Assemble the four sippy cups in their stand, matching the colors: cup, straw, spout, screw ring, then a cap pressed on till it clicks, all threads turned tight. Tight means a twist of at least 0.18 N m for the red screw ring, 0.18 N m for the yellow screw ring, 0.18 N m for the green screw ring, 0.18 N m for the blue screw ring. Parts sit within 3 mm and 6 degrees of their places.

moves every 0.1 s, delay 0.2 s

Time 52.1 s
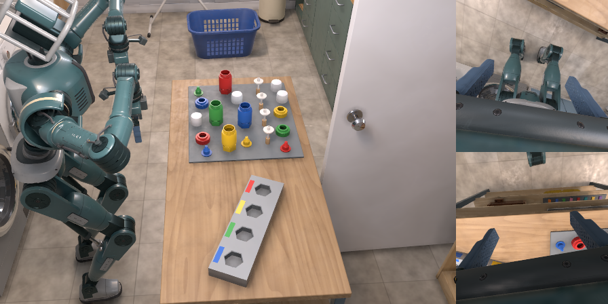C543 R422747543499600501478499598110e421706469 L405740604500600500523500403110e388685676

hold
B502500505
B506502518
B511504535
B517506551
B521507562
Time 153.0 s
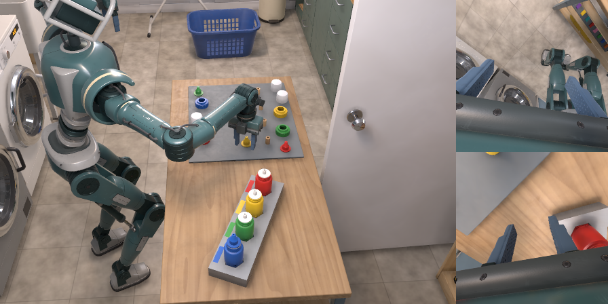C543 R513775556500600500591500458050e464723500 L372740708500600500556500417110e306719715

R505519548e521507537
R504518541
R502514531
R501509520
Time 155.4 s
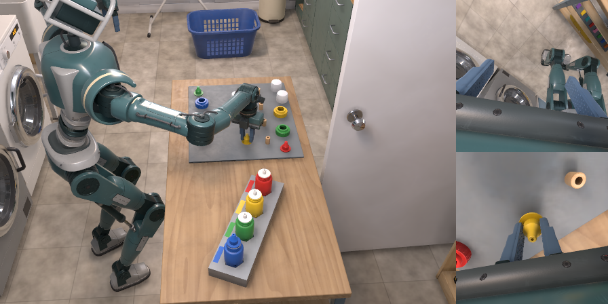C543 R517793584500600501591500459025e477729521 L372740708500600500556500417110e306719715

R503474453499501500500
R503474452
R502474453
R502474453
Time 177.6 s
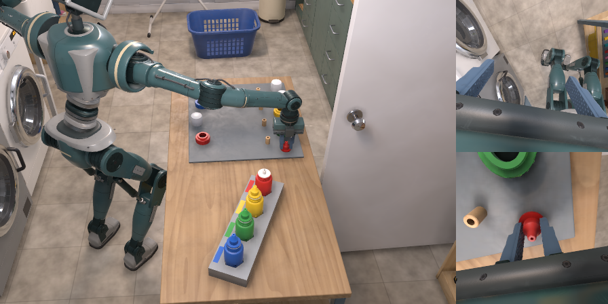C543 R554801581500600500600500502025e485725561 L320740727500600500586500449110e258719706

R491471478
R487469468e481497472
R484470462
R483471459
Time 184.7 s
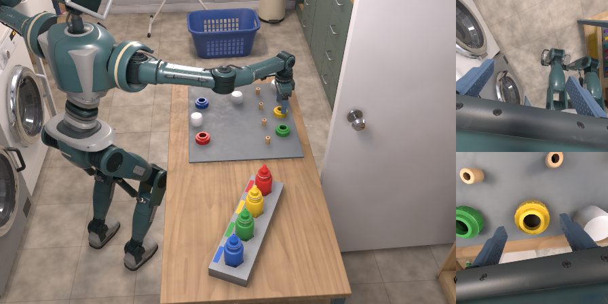C543 R553794636500600500488500599081e494731590 L320740727500600500586500449110e258719706

hold
hold
hold
R500491499500503500500
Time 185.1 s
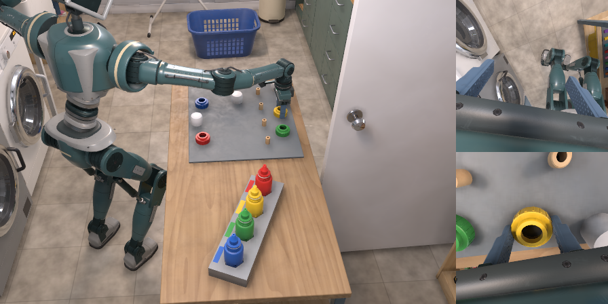C543 R553801636500600500488500599057e494733592 L320740727500600500586500449110e258719706

R499481496500507499500
R497472486500509499490
R494469475500509500500
R492471463501509500500
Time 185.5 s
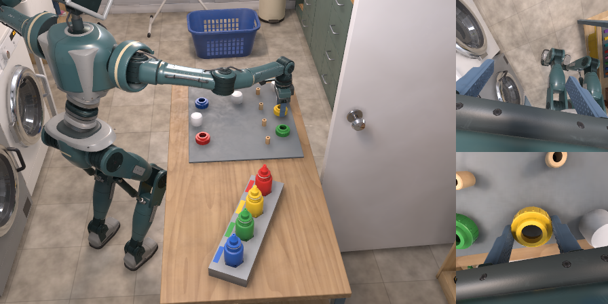C543 R553797635500600500493500600056e494732590 L320740727500600500586500449110e258719706

R490476454500509500500
R488479450500509501500
R487481449500509501500
R487483448500509500500
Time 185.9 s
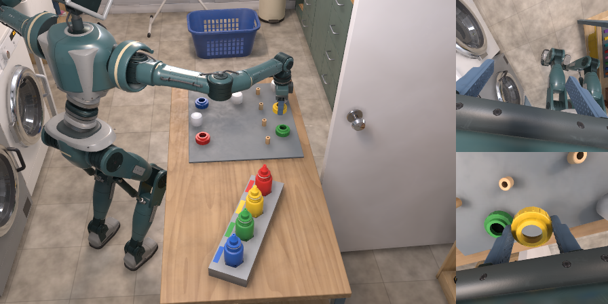C543 R550786621501600500506500600056e490727574 L320740727500600500586500449110e258719706

R488483448500509500500
R488482449500509501500
R488482449499509501500e477495469
R488483449499509500500
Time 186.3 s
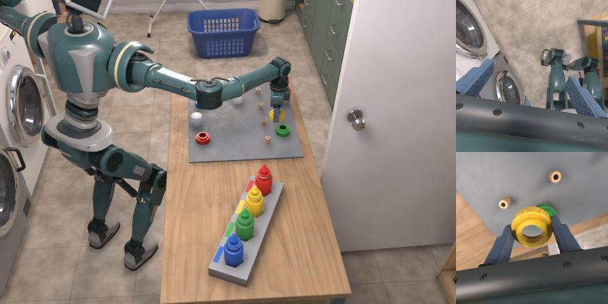C543 R544778599500600501519499598056e482722556 L320740727500600500586500449110e258719706

R488483448500509500500
R488482448500509500500
R488482449500509500500
R488482449500509500500
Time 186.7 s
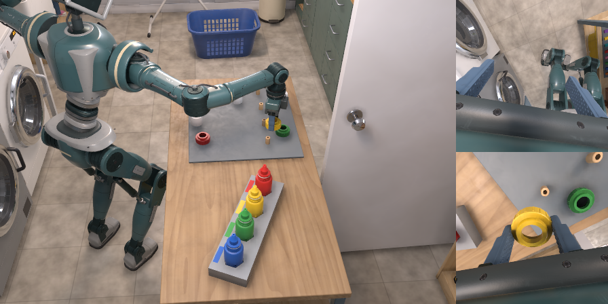C543 R539771577500600500532500595056e472719544 L320740727500600500586500449110e258719705

R488482448500509500500e479497484
R487483448499509501500e481497487
R487486448499508501500e483497489
R487491447500508500500e482497489
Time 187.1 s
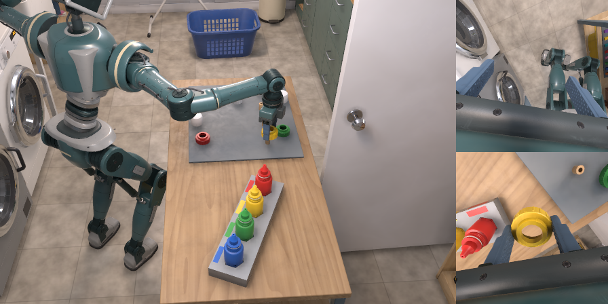C543 R534763555500600501544499590056e461717535 L320740727500600500586500449110e258719705

R487495446500509500500e484498491
R487498446499509500500e487498493
R487499447499509500500e491497495
R487499447500509500500e494498497
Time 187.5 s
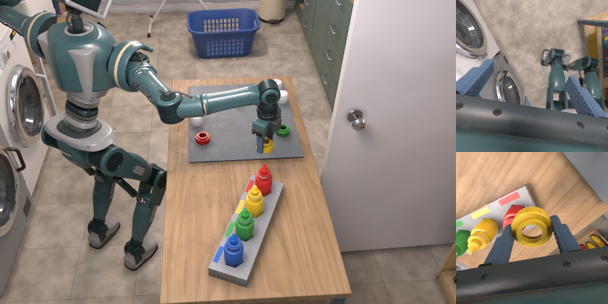C543 R528759533500600501555499584056e454716531 L320740727500600500586500449110e258719705

R488499447500509500500e497499500
R489501454499509500500
R491504462499508500500
R494505474499508500500
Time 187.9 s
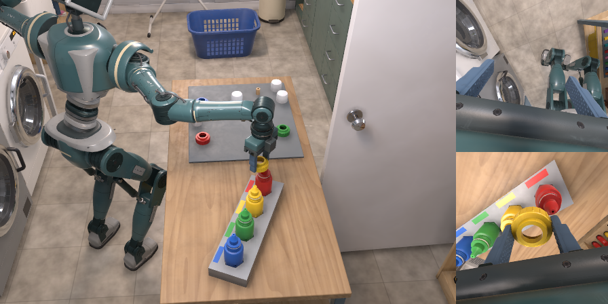C543 R523759510500600501566499575056e451715530 L320740727500600500586500449110e258719706

R496505483499508500500
R498503492499506500500
R500501498500502500500
hold
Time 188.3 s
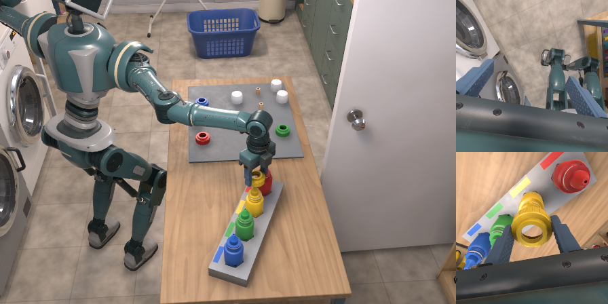C543 R520761498500600500574500567056e453715531 L320740727500600500586500449110e258719706

hold
hold
hold
R500504500501500500500
R501509499502500499500
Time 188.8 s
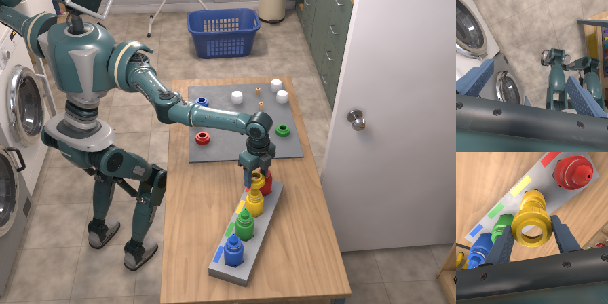C543 R520761497500600500576500566056e453715531 L320740727500600500586500449110e258719706

R501516499
R501520500
R500524500
R500525500
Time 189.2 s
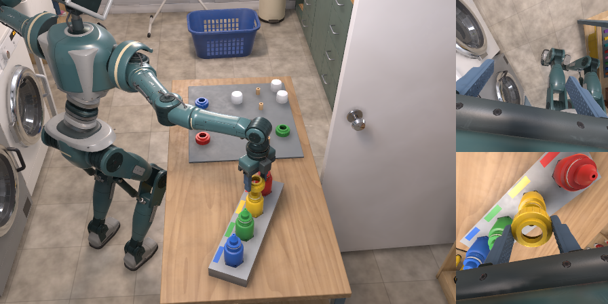C543 R520766497501600502576498566056e453717531 L320740727500600500586500449110e258719706

R500520500
R500513500
R500506500
R500504500
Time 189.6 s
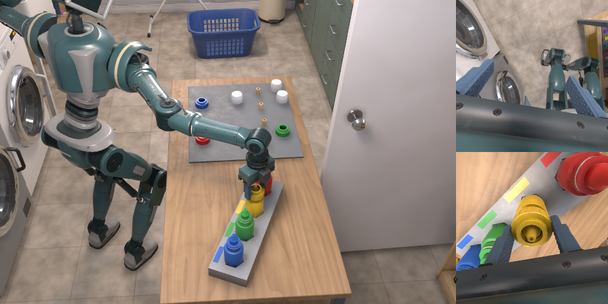C543 R520775497501600502576498565056e453722530 L320740727500600500586500449110e258719706

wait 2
R500502500
R500500500
hold
R500500499
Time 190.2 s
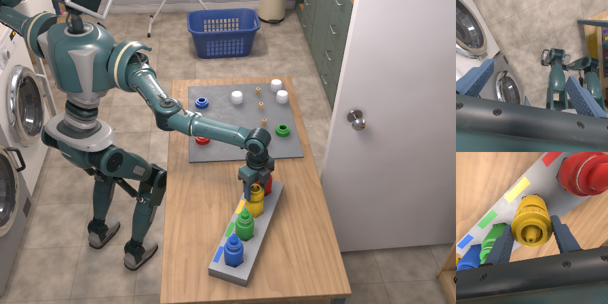C543 R520775497501600501576499565056e453722530 L320740727500600500586500449110e258719706

R500502499
R500504500
hold
hold
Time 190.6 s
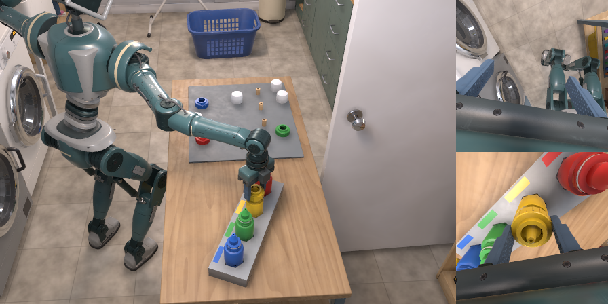C543 R520775497501600502576498565056e453722530 L320740727500600500586500449110e258719706

hold
R500502500
R501500500
R500500499
hold
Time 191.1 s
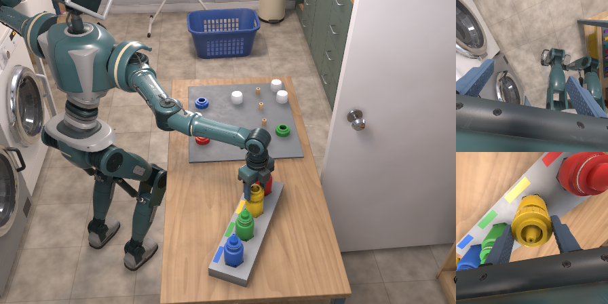C543 R520775497501600502576498565056e453722530 L320740727500600500586500449110e258719706

R500502499
R500503500
R500503500
hold
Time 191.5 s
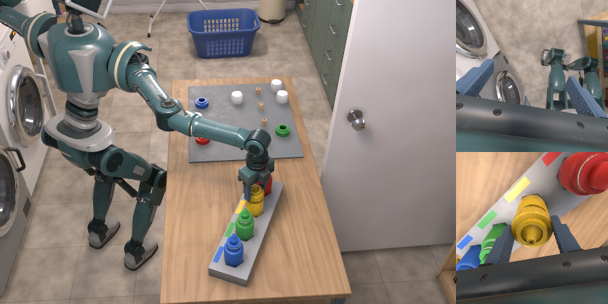C543 R520776496501600502576498565056e453722530 L320740727500600500586500449110e258719706

hold
R500501500500512500500
R500501500500525500500e500505499
R500501500500538500500
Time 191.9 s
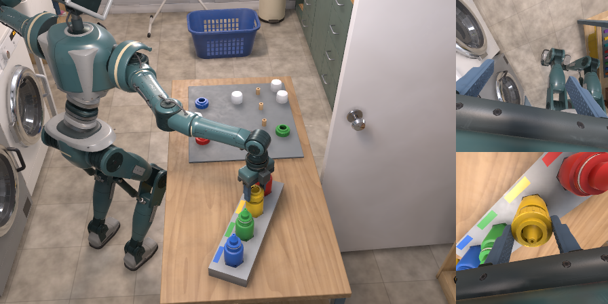C543 R520776497501600502577498564056e453722530 L320740727500600500586500449110e258719706

R501501500500547499500
R501501500499552499500
R501501500499553500500
R500501499500553500500
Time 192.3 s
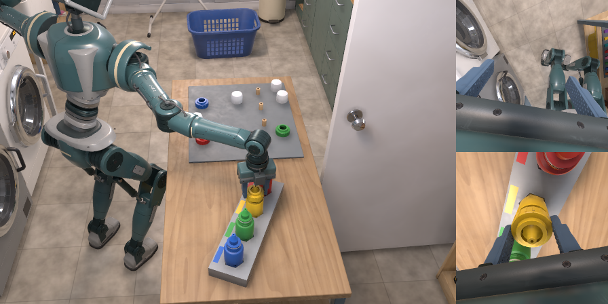C543 R520776497501600502599499511056e453723530 L320740727500600500586500449110e258719705

R500501499499553499500
R500501499499553499500e498503498
R500501499499552500500
R500501499499552500500
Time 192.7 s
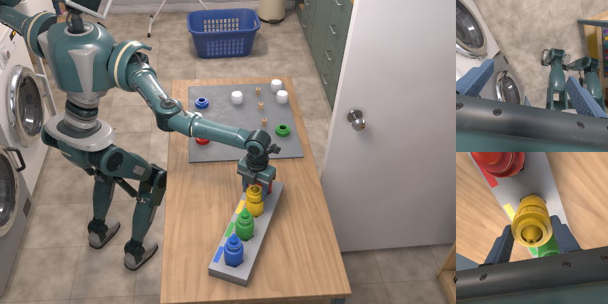C543 R520776497501600502579501439056e453722530 L320740727500600500586500449110e258719705

R500501499499553500500
R500501499499553500500
R500501499499553501500e500504500
R500501499499553501500
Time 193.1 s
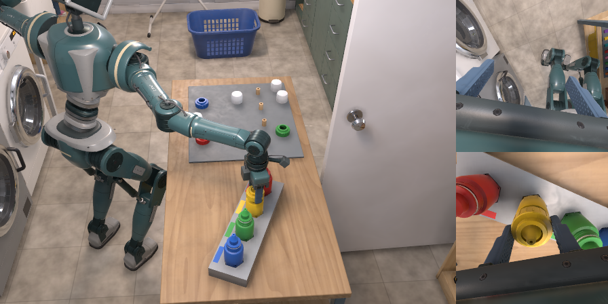C543 R520776497502600503515503401056e453723530 L320740727500600500586500449110e258719706

R499501499499553501500
R499501499499553501500
R499501499499553501500
R499501499499553501500
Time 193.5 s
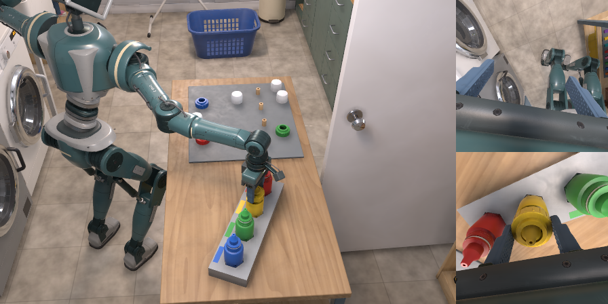C543 R521776497502600503442503419056e453724530 L320740727500600500586500449110e258719705

R499501499499553501500
R499501499499553501500e501502500
R499501500500553501500
R499501500500553501500
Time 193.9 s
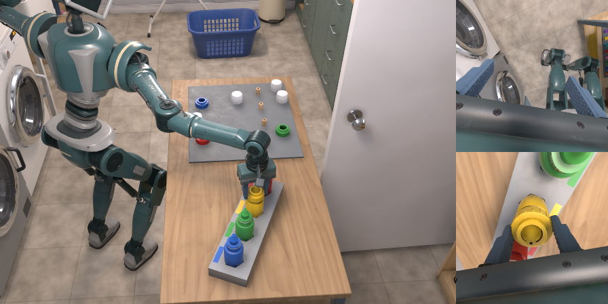C543 R521776497502600502402502482056e453723530 L320740727500600500586500449110e258719705

R499501500500551501500
R499501500500543501500
R499501500500531501510
R499501500500509501500
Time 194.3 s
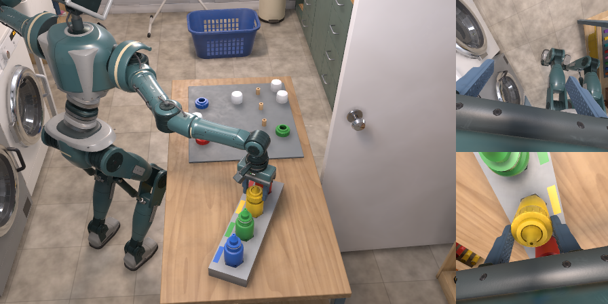C543 R521776496502600502416501554056e452723530 L320740727500600500586500449110e258719706

R500500501500487501500e502503500
R500500501501466501500
R501500501501452500500
R500500500500446500500
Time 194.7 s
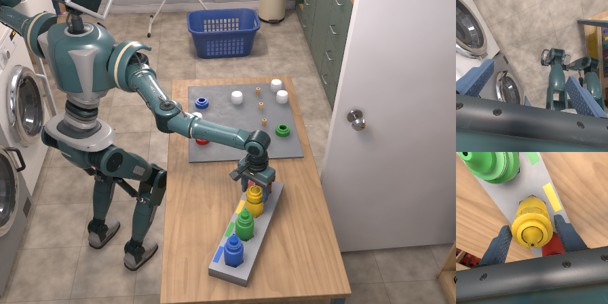C543 R520776497501600502417500556066e452723530 L320740727500600500586500449110e258719706

R500500500500444500500
R500500500500444500500e500502499
R500500500500444500500
R500500500500444500500
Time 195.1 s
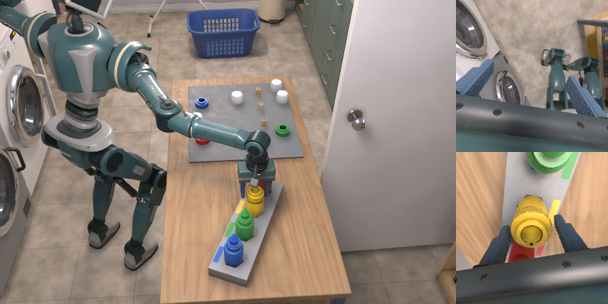C543 R520777497501600502402501481066e453723530 L320740727500600500586500449110e258719706

R500500500500444500500
R500500500500445501500e502502500
R500500500500445501500
R501500500501444500500
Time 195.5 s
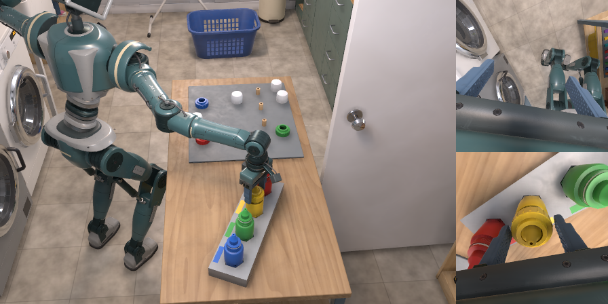C543 R520777497501600502446502416066e452723530 L320740727500600500586500449110e258719706

R500500500501444500500
R500500500500445500500
R500500500500445500500e500502499
R500500500500444500500
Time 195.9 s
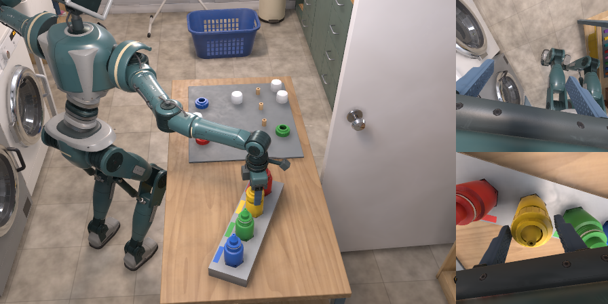C543 R520777497501600502524502403066e453723530 L320740727500600500586500449110e258719706

R500500500501444500500
R500500500500444501500
R500500500500444500500
R500500500500444500500e500502499
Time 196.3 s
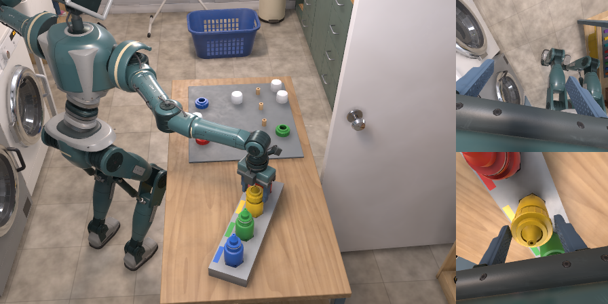C543 R520777497501600502587500450066e453723530 L320740727500600500586500449110e258719706

R499500499500445500500
R500500500500445501500
R500500500500447501500
R500500500501458500500
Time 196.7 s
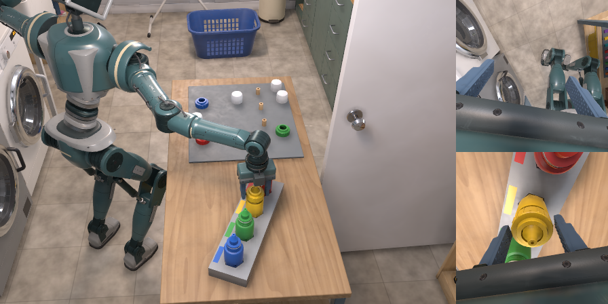C543 R520777496501600502596498528066e452723530 L320740727500600500586500449110e258719706

R500500500501472500484
R500500500500487500500
R500500500500498500500
R500500500500502500500
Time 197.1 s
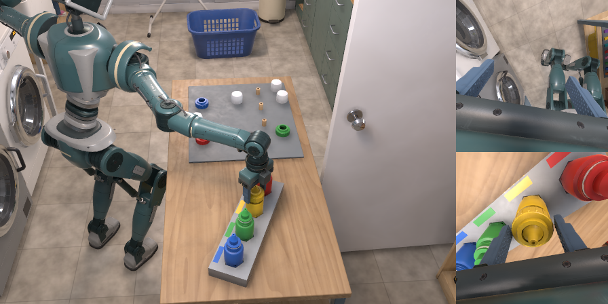C543 R520777497501600502568497573061e453722530 L320740727500600500586500449110e258719706

hold
R500500500
R500500500500501500490
hold
hold
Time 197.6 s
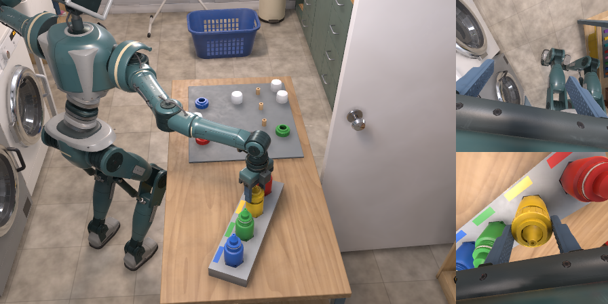C543 R520777497501600502569498573056e453722530 L320740727500600500586500449110e258719706

R500500500500512500500e499503500
R500500500500525500500
R500500500500539500500
R500500500499548500500
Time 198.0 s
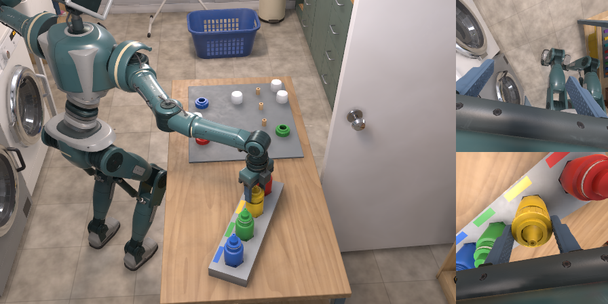C543 R520777497501600502573498568056e453723530 L320740727500600500586500449110e258719706

R500500500499553500500e500503499
R500500499500554500500
R500500499500554500500
R499500500499553500500
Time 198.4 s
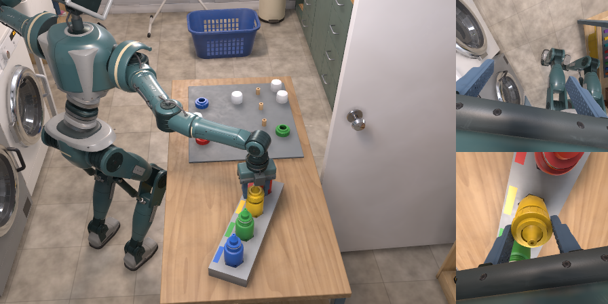C543 R520777497501600502600499510056e453723530 L320740727500600500586500449110e258719706

R499500500499554500500
R500500499499554500500
R500500499499554500500
R500500500499554500500e500502499
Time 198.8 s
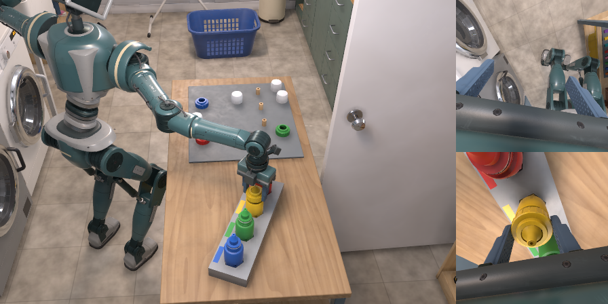C543 R520777497501600502577500437056e453723530 L320740727500600500586500449110e258719706

R499500499499554500500
R499500499500554500500
R499500499500554500500
R500500500499554501500e501502500
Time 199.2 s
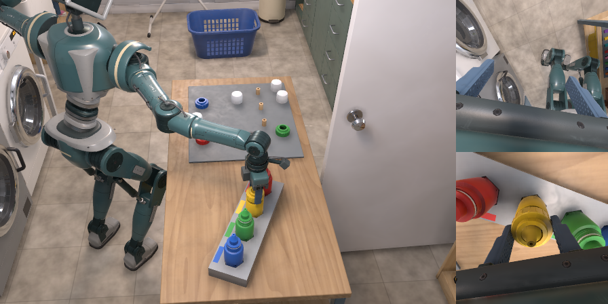C543 R520777497501600502510502401056e453723530 L320740727500600500586500449110e258719706

R500500500499554501500
R500500500499554501500
R499500499500554500500
R499500499499554500500
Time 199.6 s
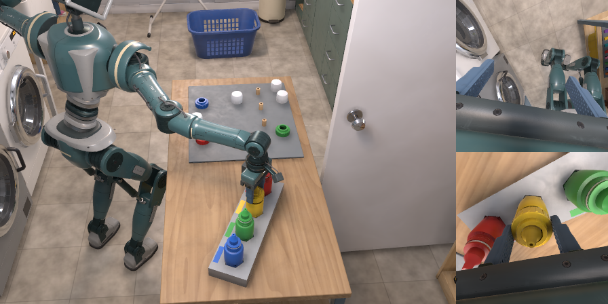C543 R520777497501600502437503423056e453724530 L320740727500600500586500449110e258719706

R499500500499554501500e500501499
R500500500499554501500
R499500500500554500500
R499500500500552500500
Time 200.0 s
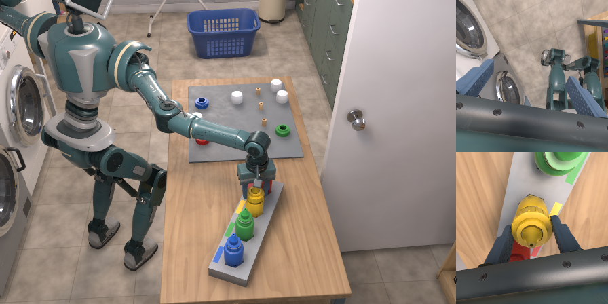C543 R520777497502600502401502490056e452724530 L320740727500600500586500449110e258719706

R499500500500544501500
R500500500500531501510e503501500
R500500500500509501500
R500500500500487500500
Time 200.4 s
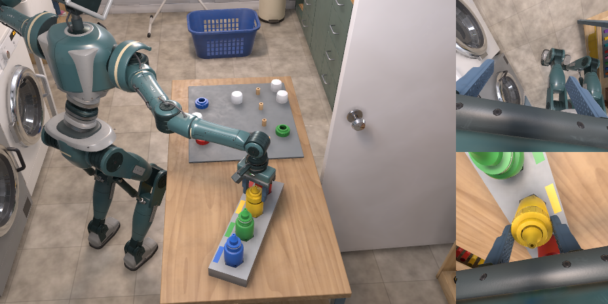C543 R520777497502600502419500559056e452723530 L320740727500600500586500449110e258719706

R500500500500466500500
R500500500500452500500
R500500500500446501500e501501500
R500500500500445501500
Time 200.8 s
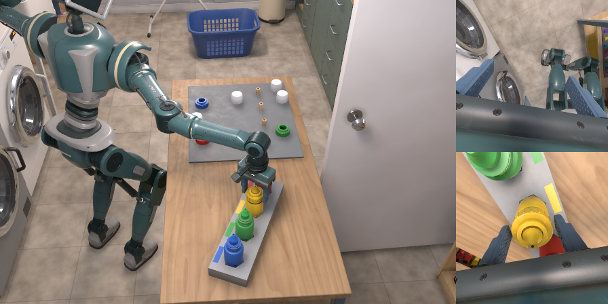C543 R520777496501600502413500548066e453723530 L320740727500600500586500449110e258719706

R500500501500444500500
R500500500500444500500
R500500500501444500500e500502500
R501500500501445500500
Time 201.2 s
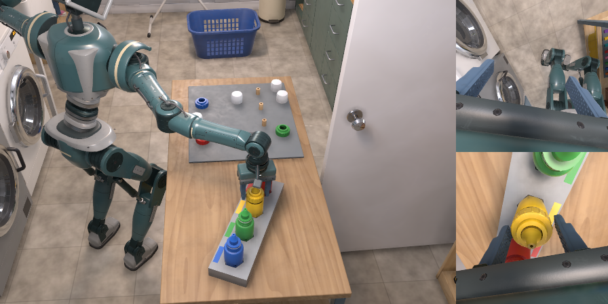C543 R520777497501600502404501471066e453723530 L320740727500600500586500449110e258719706

R500500500500445500500
R500499500500444500500
R500500500500444500500e500501499
R500500500500444500500
